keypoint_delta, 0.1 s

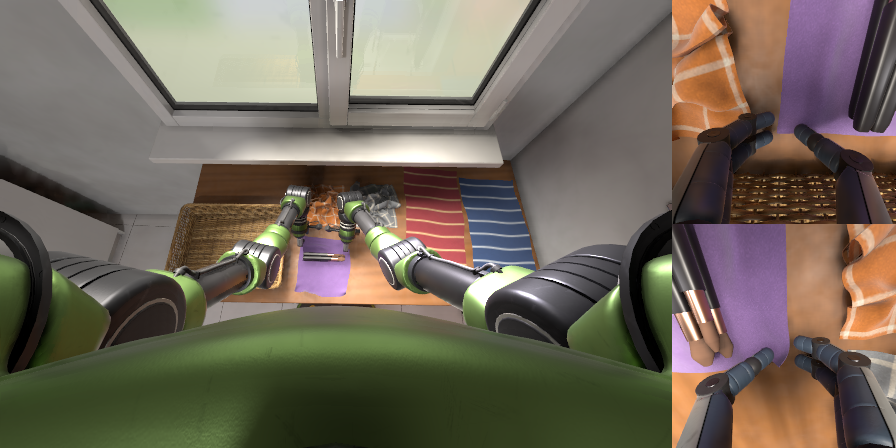R 42 1007 314, -1 100 0, 7 0 100, 22, tips 0 -20 146, 12 19 147, -12 19 147. L -137 1005 334, 0 100 0, -11 0 -99, 22, tips 0 20 145, 12 -19 147, -12 -19 147. Base. Head 0 69. Camera 1027, 0 93 36, 100 0 0

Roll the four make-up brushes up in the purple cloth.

R500503500500500496500499505t500500500i500499500m500500500 L500502500500501496501500505t500500500i500500500m500500500 B500500500
